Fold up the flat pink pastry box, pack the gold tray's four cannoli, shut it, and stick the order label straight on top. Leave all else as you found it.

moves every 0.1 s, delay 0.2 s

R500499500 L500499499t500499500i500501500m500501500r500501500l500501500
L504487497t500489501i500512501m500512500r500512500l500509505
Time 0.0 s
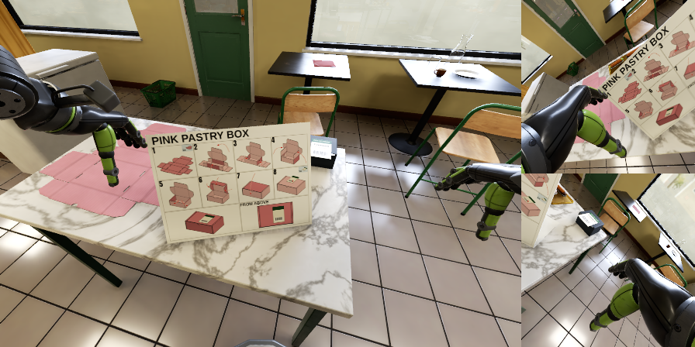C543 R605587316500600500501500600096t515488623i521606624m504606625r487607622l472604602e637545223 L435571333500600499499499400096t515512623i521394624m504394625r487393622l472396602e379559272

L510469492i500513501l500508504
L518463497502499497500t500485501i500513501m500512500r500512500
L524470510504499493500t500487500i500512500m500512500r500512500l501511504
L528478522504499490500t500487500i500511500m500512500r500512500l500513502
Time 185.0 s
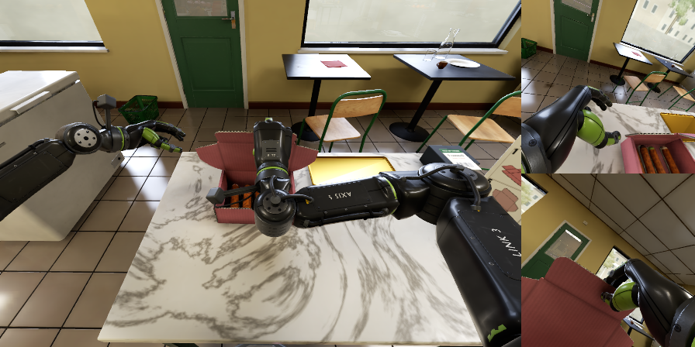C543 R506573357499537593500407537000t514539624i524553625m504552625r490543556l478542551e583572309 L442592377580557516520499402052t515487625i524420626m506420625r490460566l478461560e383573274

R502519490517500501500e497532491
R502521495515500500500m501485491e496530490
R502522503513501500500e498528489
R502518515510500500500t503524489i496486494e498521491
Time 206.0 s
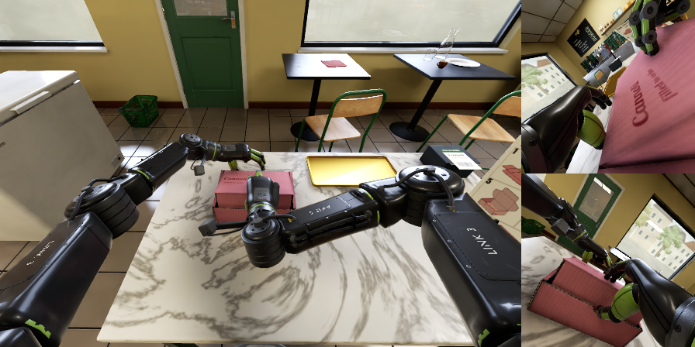C543 R499612343493587549504451587060t514511624i524584625m506586625r490540563l479539557e577572311 L495626384549587510415550483057t515489624i524418626m506417625r490460566l478461560e431583308

R500506497485500501500i500501500r500500502l500500501e504499499
R501509498487500501500i500499500m500499500
R501510498490500501500i500498500m501497500 Lt501499500
R501510498492500500500i500498500
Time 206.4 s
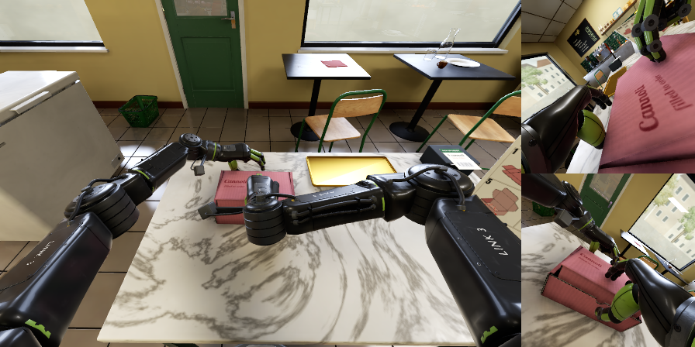C543 R499615341492596528504472596064t514509624i524587625m506590625r490540565l479539559e579572310 L495626384549587510415550483058t515490625i524418626m506417625r490460566l478461560e432583308

R500507498495500500500m500496501
Ri500499501
Rm500495501
Rm500494500
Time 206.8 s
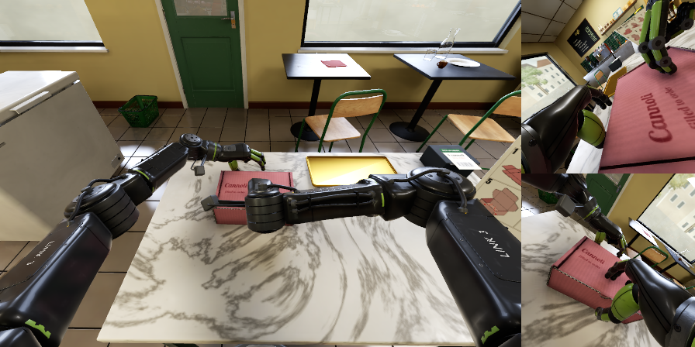C543 R500618341492598519504482598063t514509624i524585625m507590625r490540566l479539560e579573310 L495626384549587510415550483057t516489625i524418626m506417625r490460566l478461560e431583308

Rm500493500
hold
R500499498t501506500i500495500m500492500 L498498499t500495500i500506500m500506500
R501487498t501512500i500489500m500487500 L487493504t500498500i500501500m500502500
R504473499t500512500i500489500m500488500 L474487508t500488499i500506500m500506499r500500499l500499498
R512466503501500500500t500511500i500489500m500488500e512479500 L468484507500499500500t501477495i499511498m500511497r500500497l501500497
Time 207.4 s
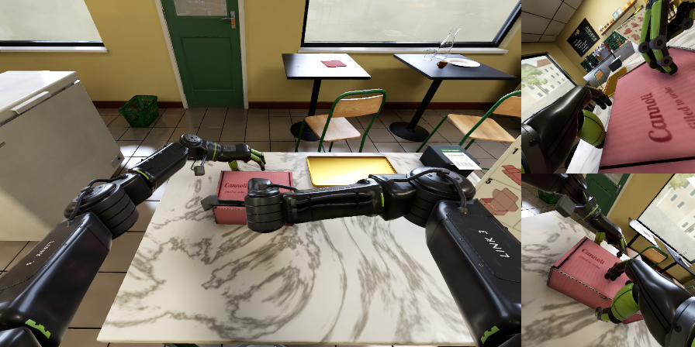C543 R499618340492598518504482598056t515512624i524582626m507585625r490540566l479539560e579572310 L494626384549587509415550483052t516487625i524420626m506420625r490460566l478461560e431582308

R522466505503500499500t500502500m500495500 L467484503500498500500t502470492i499516497m499515496l501499497
R532466508504500498500t500502500m500495500 L468484498500498500500t499502501i500503500m500503501r500500502l500500502
R539466509505500498500t500498500m500499500 L468483494501497500500r500500502l500500502
R542466510506499498500t500506499i500496499m499496499r500500499l500500499 L469482492500497500500r500500502
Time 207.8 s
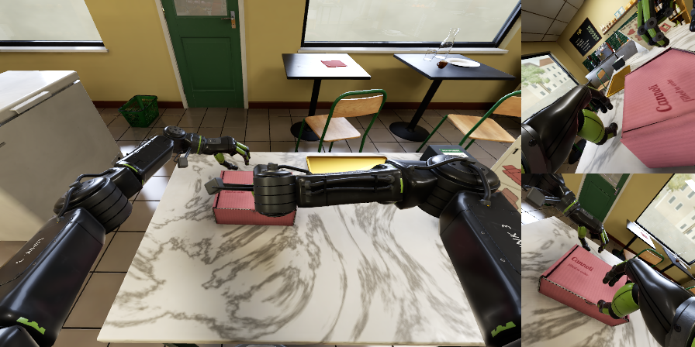C543 R507604342493598521504479598033t515522624i524569626m507572625r490540566l479539560e588563308 L480620387549587511415550481014t517462620i523433623m506432622r490460563l479461557e425579307

R541467510506499498500t500503500i500500499m500498500r499500500l501500500e538481480 L469482490500497500500r500500501e469492488
R541467510505500498500t500506499i500498499m500497499 L471481488500496500500
R541467510505500498500t500498500i500502500m500501500r500500501l500500501 L473480487499496501500t500501500
R541467509505500498500t500499500m500500501 L478479486499495501500
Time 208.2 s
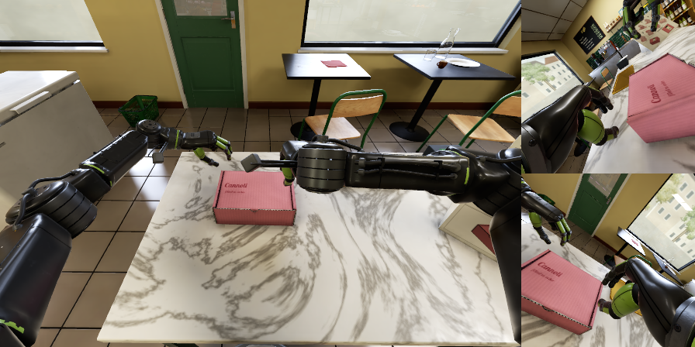C543 R525589348495596529502471596027t515526624i524567625m506569625r490540565l479539559e605555300 L466612383548587514416550477035t515478625i523428625m506428625r490460566l479461559e409576300

R542467510505500498500t500498501m500500501 L482477485499494501500
R542468510506500498500e527491472 L486475483499494502500
R542469509506500498500e525492471 L489473481499493503500
R544471508506501499500e523495470 L493472480499492503500
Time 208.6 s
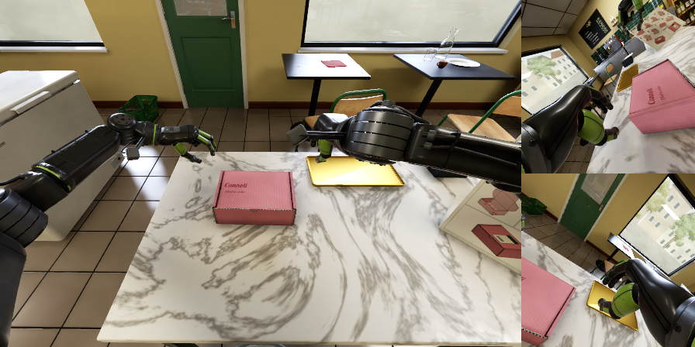C543 R543574353498593536501464593029t515525624i524568625m506569626r490540566l478539560e618551288 L456603377545588516418548469036t515479625i523428625m506428625r490460566l479461559e396571292

R546474507507501499500e522499468 L496471479498491503500
R547476505507502499500e521500467 L499469479498490503500
R548479504507502499500 L501468478498490504500
R549480504508502500500 L501468478498491504500
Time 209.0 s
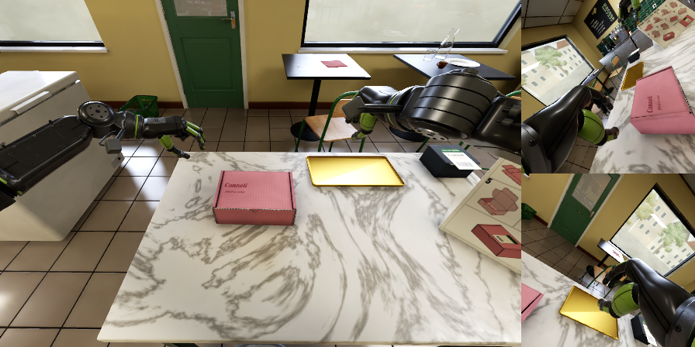C543 R563562357501589545501455589029t515525625i524568625m506569626r490540566l478539560e628550274 L453591369538590519420543457036t515479625i523428625m506428625r490460566l479461559e386563282

R550482503508503500500 L501468478497490504500
R550482503508503500500 L501468478497490504500e492478486
R550483503508503499500 L501468478498490503500e493479486
R550482503508503499500 L501468478498490503500
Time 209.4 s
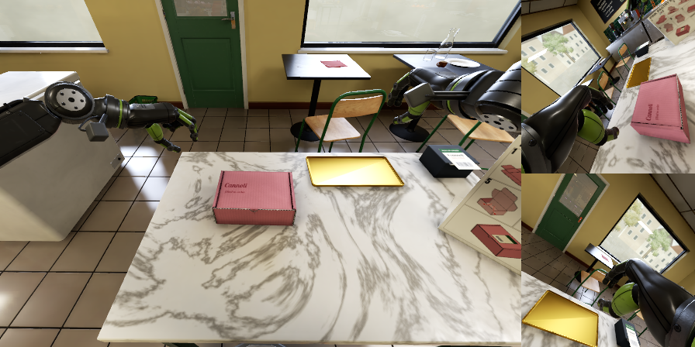C543 R585553360503583555505445583029t515525625i524568625m506569626r490540566l478539560e635552259 L454577360530593521425537444036t515479625i523428625m506428625r490460566l479461559e381553275

R547483503507502500500 L500470479498491504500
R528490501505501500500 L500482487498494502500
R508496500 L500493496
hold
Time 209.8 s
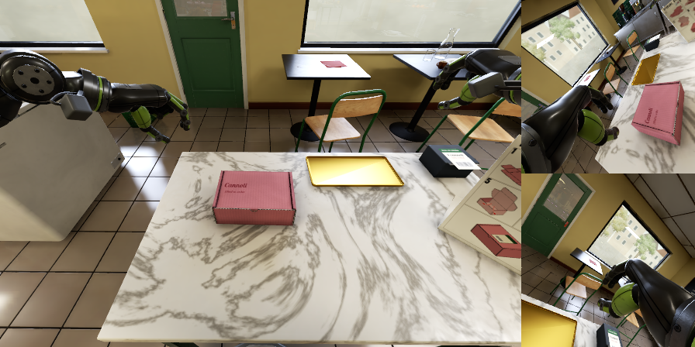C543 R606546362505577563507436577029t515525625i523568625m506569626r490540566l478539560e637554250 L454564351522595523432532434036t515479625i523428625m506428625r490460566l479461559e379547271

R498499500
hold
L500499498
R499498497
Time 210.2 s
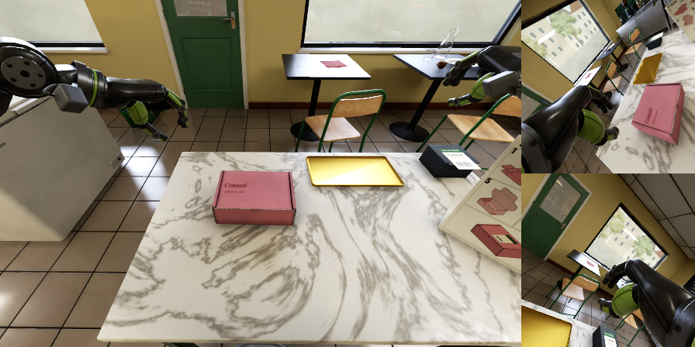C543 R607546362506576564507435576029t515525625i524568625m506569626r490540566l478539560e637554250 L454564351522595522433531433036t515479625i523428625m506428625r490460566l479461559e379547271

R498498497 L500499498
hold
hold
hold
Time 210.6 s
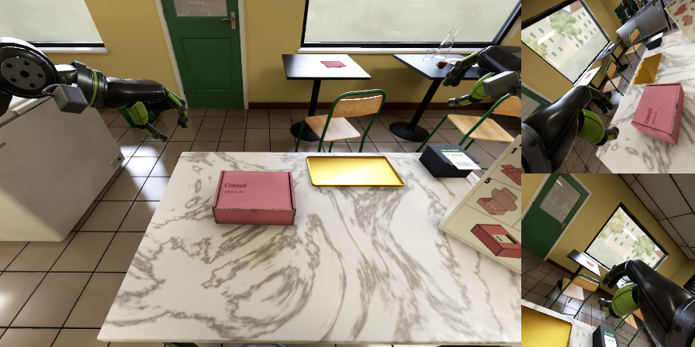C543 R606546362506576564507435576029t515525625i524568625m506569626r490540566l478539560e637554250 L454564351522595522433531433036t515479625i523428625m506428625r490460566l479461559e379547271

B499498500
B498493501
B497486501
L502498498 B495480502
B493474502
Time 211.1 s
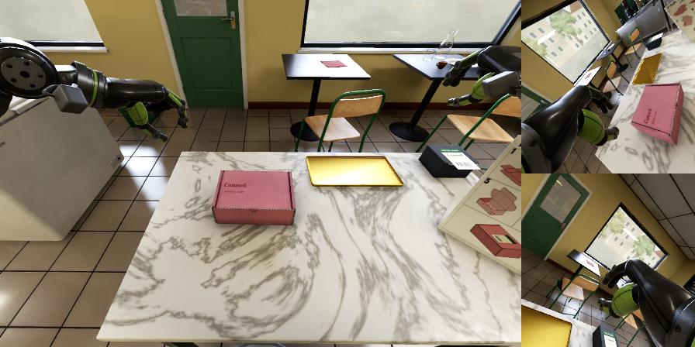C543 R606546361506576564507435576029t515525625i524568625m506569626r490540566l478539560e639554250 L454564351523595522433531433036t515479625i523428625m506428625r490460566l479461559e381547270

R503500498 B492468502
B491463503
B490458504
B489454504
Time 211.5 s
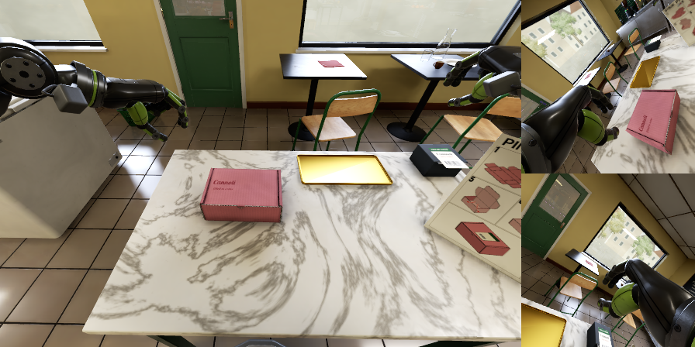C543 R607546361506576564507435576029t515525625i524568625m506569626r490540566l478539560e640554249 L454564350522595522433531433036t515479625i523428625m506428625r490460566l479461559e382547270

B488449504
B487446504
B486442505
B485439505
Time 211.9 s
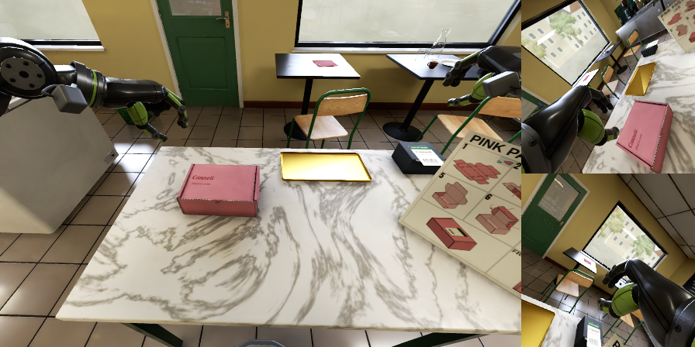C543 R606546361506576564507435576029t515525625i524568625m506569626r490540566l478539560e641554249 L454564351522595522433531433036t515479625i523428625m506428625r490460566l479461559e383547270

B485437505
B484436505
B484435505
B484434505
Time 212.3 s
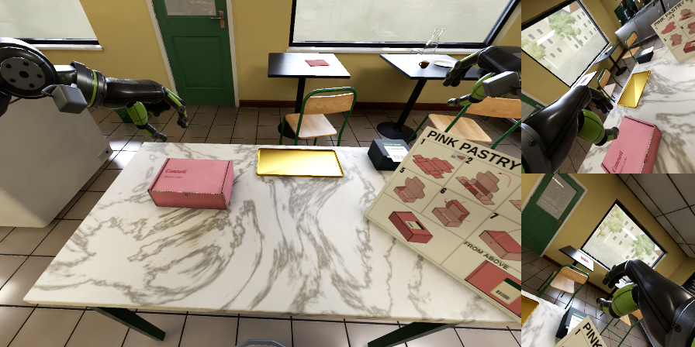C543 R606546361506576564507435576029t515525625i523568625m506569626r490540566l478539560e637554250 L454564351522595522433531433036t515479625i523428625m506428625r490460566l479461559e379547271

B484435505
B484435506
B485437506
B486439505
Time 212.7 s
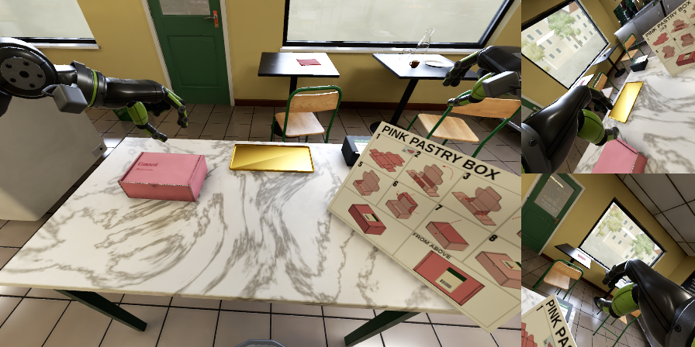C543 R606546362506576564507435576029t515525625i524568625m506569626r490540566l478539560e641554250 L454564351522595522433531433036t515479625i523428625m506428625r490460566l479461559e382547270

B486441504
B486444504
B487447505
B488452504
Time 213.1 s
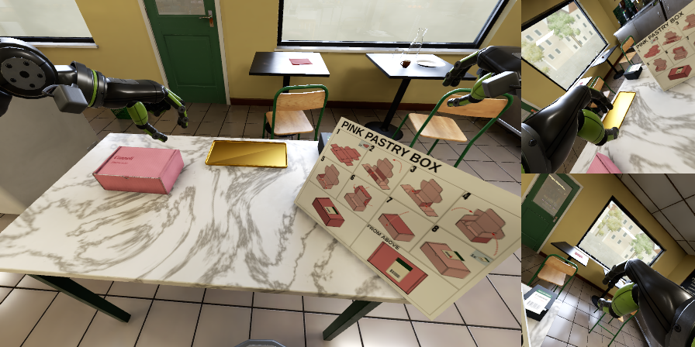C543 R606546362506576564507435576029t515525625i524568625m506569626r490540566l478539560e640554249 L454564351522595522433531433036t515479625i523428625m506428625r490460566l479461559e382547270

B489456503
L497500499500500500500 B491461503
B492466503
B493472503
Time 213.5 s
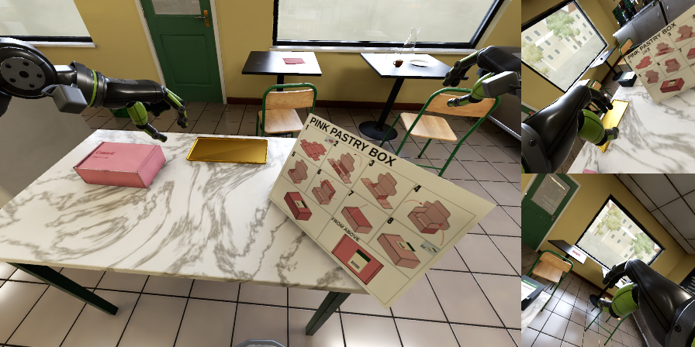C543 R606546362506576564507435576029t515525625i523568625m506569626r490540566l478539560e639554250 L453564351522595522433531433036t515479625i523428625m506428625r490460566l479461559e380547270

B495478502
B496483501
B497489501
hold
